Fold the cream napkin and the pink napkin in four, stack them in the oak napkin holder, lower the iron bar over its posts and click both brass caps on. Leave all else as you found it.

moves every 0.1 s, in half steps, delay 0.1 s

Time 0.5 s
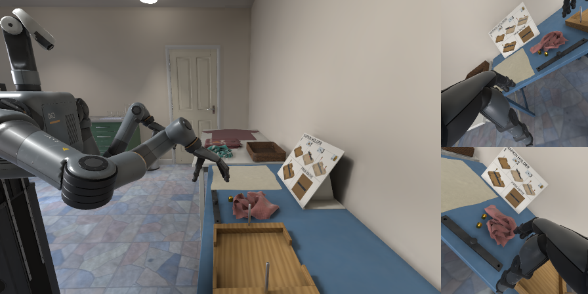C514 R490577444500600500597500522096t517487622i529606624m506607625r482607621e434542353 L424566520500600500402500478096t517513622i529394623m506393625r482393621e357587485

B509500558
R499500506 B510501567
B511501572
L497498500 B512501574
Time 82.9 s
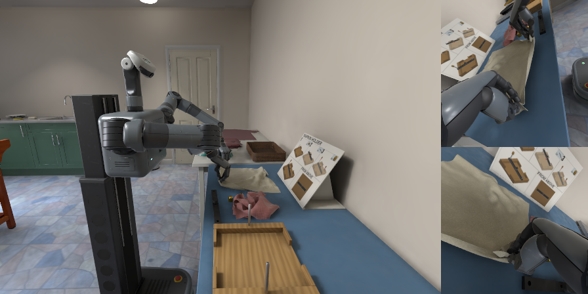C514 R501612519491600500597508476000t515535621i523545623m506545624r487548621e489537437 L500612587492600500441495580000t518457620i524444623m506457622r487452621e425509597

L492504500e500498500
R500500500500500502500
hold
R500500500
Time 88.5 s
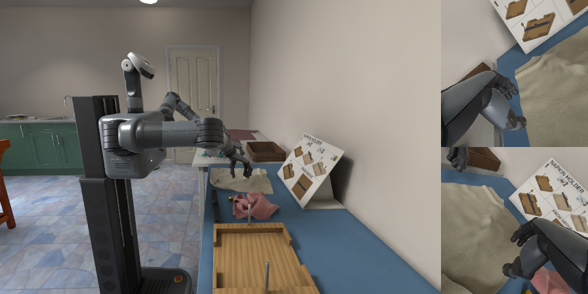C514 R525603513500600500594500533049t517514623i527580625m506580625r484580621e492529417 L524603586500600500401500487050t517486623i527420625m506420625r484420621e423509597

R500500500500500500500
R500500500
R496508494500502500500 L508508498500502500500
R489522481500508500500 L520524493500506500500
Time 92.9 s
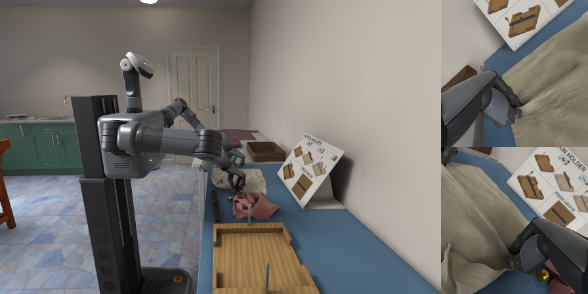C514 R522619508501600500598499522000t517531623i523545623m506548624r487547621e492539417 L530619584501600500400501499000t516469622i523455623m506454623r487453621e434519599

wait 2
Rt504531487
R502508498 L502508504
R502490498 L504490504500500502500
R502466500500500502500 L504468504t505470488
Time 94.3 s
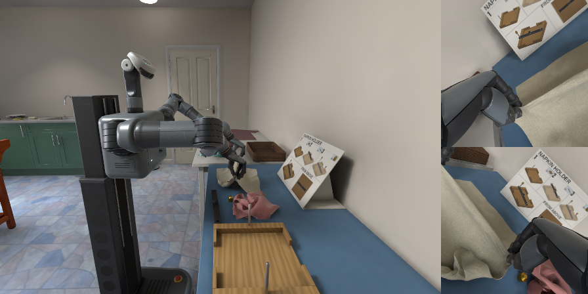C514 R522601506500600500598500522000t517533623i523546623m506546624r487547621e491528413 L531602585500600500400500499000t516468623i523454623m506454624r487453621e427512598

hold
L500500500
hold
R500496500 L502496500
R500472498498502498500 L514472493500508498500
R500444496496502496500 L525444487498514496500
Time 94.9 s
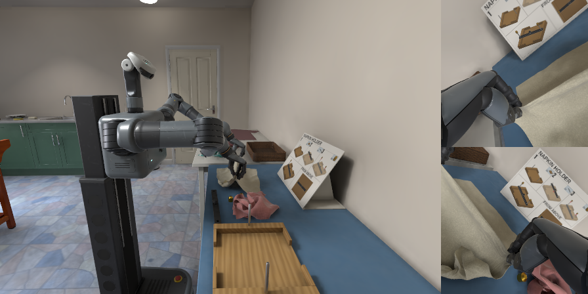C514 R522601507500600500598500522000t517533623i523546623m506546624r487547621e491528413 L531601585500600500400500499000t516468623i523454623m506454624r487453621e427512598

R502426494494502494500e496456496 L535426478498520492500
R502420492494502494500e494452498 L543420472498524492500
R502422492494504492500e492452500 L552422467496526492500
R504430492492504492500e490454505 L560428465495526490500
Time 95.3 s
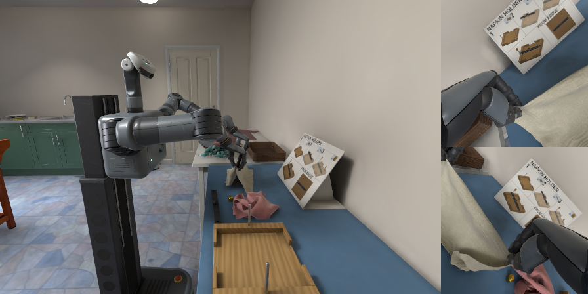C514 R522587505503600496598497520000t517533623i523546623m506546624r487547621e491520412 L538587581505600498401505513000t516468623i523454623m506454624r487453621e428511597

R504438492492504492500 L566436463495530488500
R504444492492504492500 L570444460495532488500
R503452490492504492500 L574452456495532488500
R505456490491504490500 L576458454495532488500
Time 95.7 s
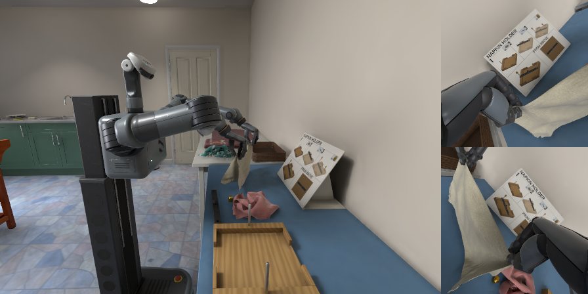C514 R523573503509599490598493518000t517533623i523546623m506546624r487547621e489512413 L552573573511599492407513533000t515468623i523454623m506454624r487453621e437514597

R505462488491506490500 L578462454495532488500
R505468488492504492500 L580466452495530488500
R505474488492504492500 L582474452495530490500
R505480488492504492500 L582482454495528490500
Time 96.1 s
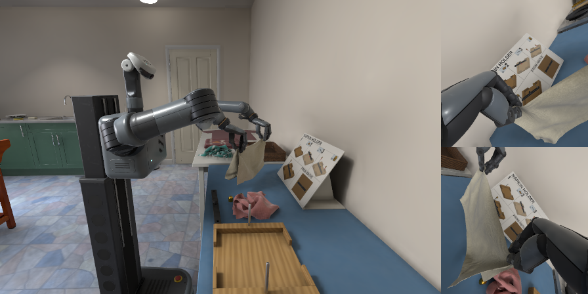C514 R525565501515598484598488515000t517533623i523546623m506546624r487547621e487507413 L569565562517597485419522554000t515468623i523454623m506454624r487453621e454518593

R503488490492504494500 L572488460495524490500
R502494492494502494500 L559494471498518492500
L533496488500508494500e537504472
R496502496 Le512494491
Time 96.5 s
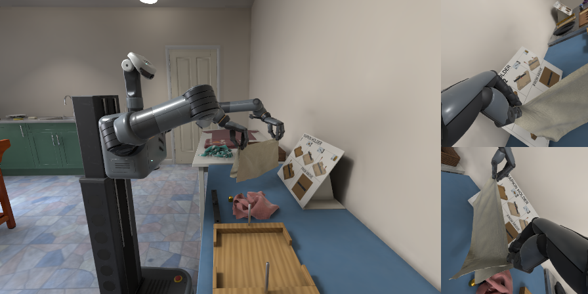C514 R526561498519596479598483513000t517535622i524548624m506546624r487547621e487505415 L584562552518596478432529567000t515468623i523454623m506454624r487453621e472525583

hold
hold
hold
hold
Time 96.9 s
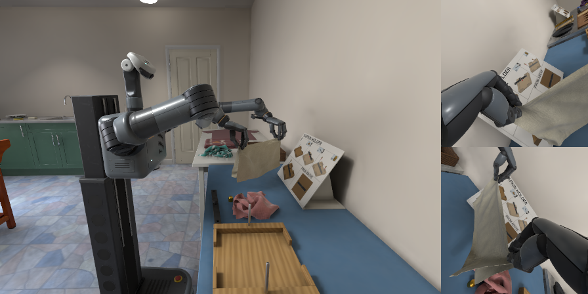C514 R526561498520596478598482513000t517535622i524549624m506547624r487547621e487504415 L585561551519595477433530568000t515468623i523454623m506454624r487453621e473524582

L503500510
hold
hold
hold
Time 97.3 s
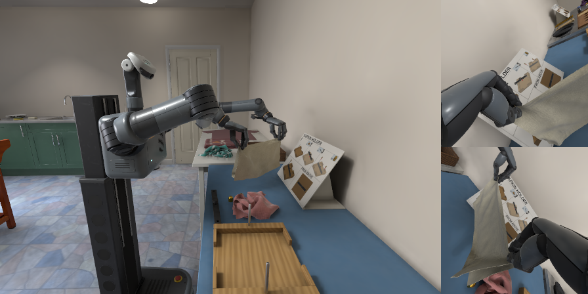C514 R526561498520596478598482513000t517535622i524549624m506547624r487547621e487504415 L585562551519595477432530567000t515468623i523454623m506454624r487453621e473524582

hold
hold
hold
hold
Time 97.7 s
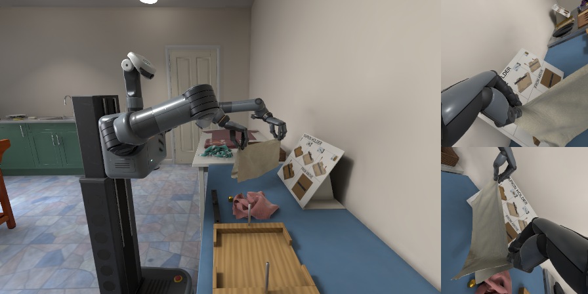C514 R526561498520596478598482513000t517535622i524549624m506547624r487547621e487504415 L585562551519595477432530567000t515468623i523454623m506454624r487453621e473524582

hold
hold
hold
hold
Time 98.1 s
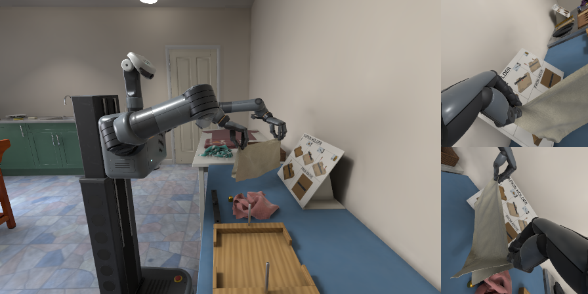C514 R526561498520596478598482513000t517535622i524549624m506547624r487547621e487504415 L585562551520595477432530567000t515468623i523454623m506454624r487453621e473524582

R496502496
hold
hold
hold
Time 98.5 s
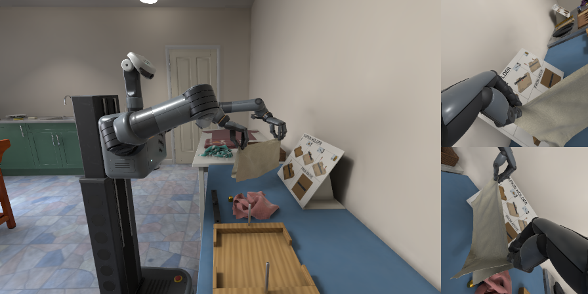C514 R526561498520596478598482513000t518535622i524549624m506547624r487547621e487504415 L585562551520595477432530567000t515468623i523454623m506454624r487453621e473524582

hold
hold
hold
hold
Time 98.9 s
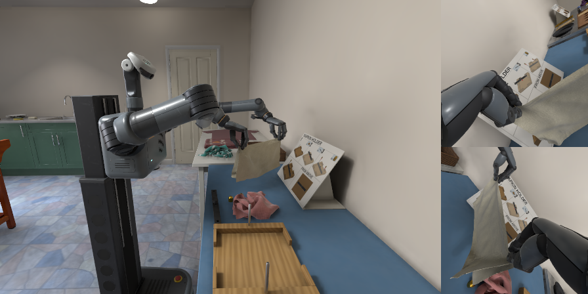C514 R526561498520596478598482513000t518535622i524549624m506547624r487547621e487504415 L585562551520595477432530567000t515468623i523454623m506454624r487453621e473524582

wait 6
R494510498502510502500 L501506512504498502500
R494516500506522502500 L499512512506498504500
R494520502510530501500e503508526 L497518514506498504500
R492524504510532501500e503508528 L497520514508496504500
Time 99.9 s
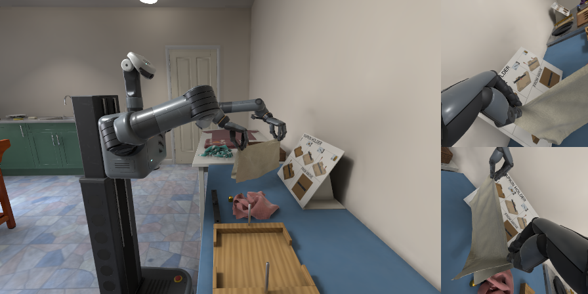C514 R526562499518596479598482505000t518535622i524549624m506547624r487547621e487505417 L585563551518596479432528568000t515468623i523454623m506454624r487453621e473524582

R492524504512534501500 L495522514508496506500
R492524504512536501500 L495520512508496506500
R492524504512538501500 L495522512508498508500
R494524504512536501500e500506530 L495522510508498506500
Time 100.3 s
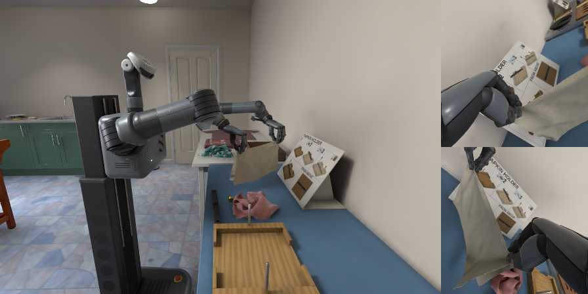C514 R525567500513598484596483479000t518535622i524548624m506547624r487547621e488508423 L584567552514598483430522568000t515468623i523454623m506454624r487453621e473525582

R496520502510530499500e493488526 L497518510506496506500m500508495
R496514502508522500500e495490520 L495514510506496504500
R494508502504512500500 L496506506504498502500
hold
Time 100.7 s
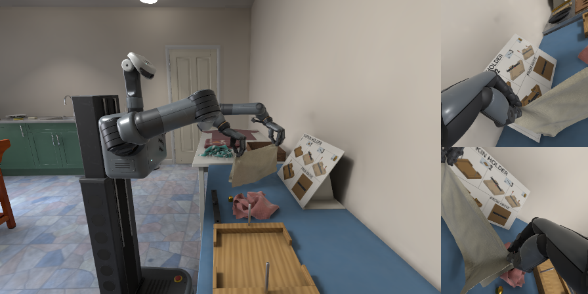C514 R524571501510599489589486457000t518535622i524548624m506547624r487547621e488508428 L583571554511599488428516568000t515468623i523454623m506454624r487453621e474525582

R500502498
hold
hold
hold
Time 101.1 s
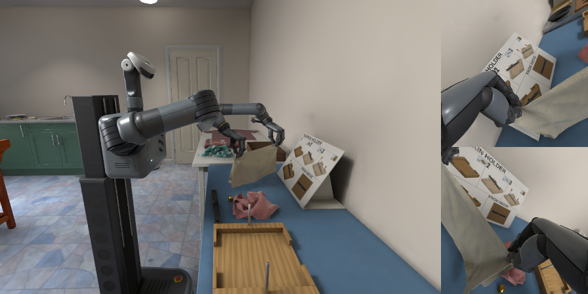C514 R524571501510599489588486455000t518535622i524548624m506547624r487547621e488508429 L583572554510599489428515568000t515468623i523454623m506454624r487453621e474525582

hold
hold
hold
hold
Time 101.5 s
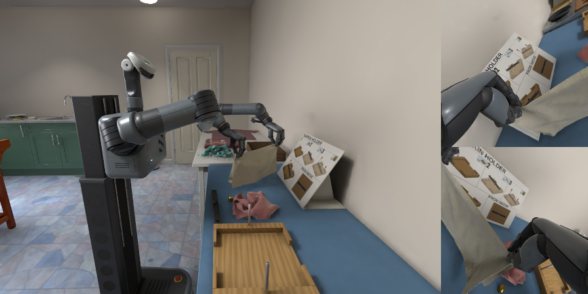C514 R524571501510599489588486455000t518535622i524548624m506547624r487547621e488508429 L583571554510599489428515568000t515468623i523454623m506454624r487453621e474525582

hold
hold
hold
hold
hold
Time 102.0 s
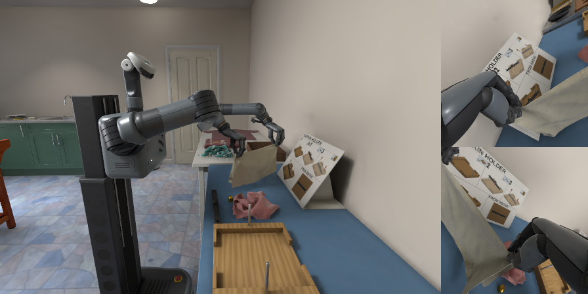C514 R524571501510599489588486455000t518535622i524548624m506547624r487547621e488508429 L583571554510599489428515568000t515468623i523454623m506454624r487453621e474525582

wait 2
Re508524496
Re515552489
Re516560491
Re514562491
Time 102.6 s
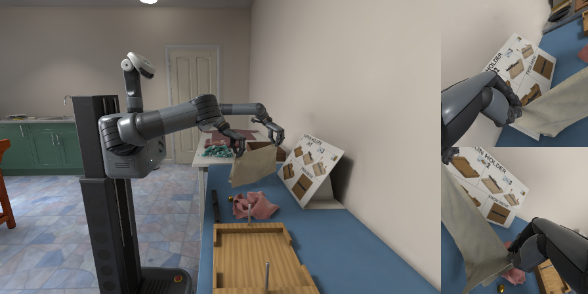C514 R524571501510599489588486455000t518535622i524548624m506547624r487547621e489513428 L583571554510599489428515568000t515468623i523454623m506454624r487453621e474525582

R494518504502500502500 L496516506502500502500
R489544511e500508506 L489544511
R477550525502498504500e491474528 L475552527504500504500
R460538546504494506500e486462543 L460540548504500504500
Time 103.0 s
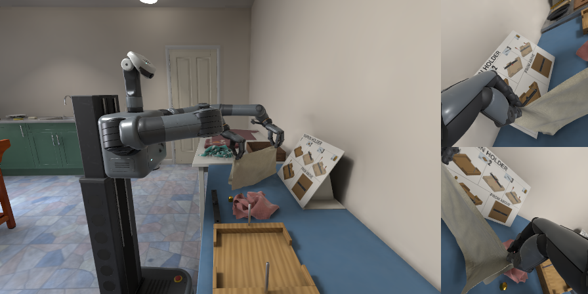C514 R523576502509599490588487455000t518535622i524548624m506547624r487547621e491521428 L582576555509599490428514568000t515468623i523454623m506454624r487453621e473526582

R447524559504490504500e481458555 L447522561504500502500
R441514563502488504500e477462559 L441512567502500502500
R441512565502488504500e481488557 L444510569504500504500
R443516565504486506500e485506551 L447516567504500506500
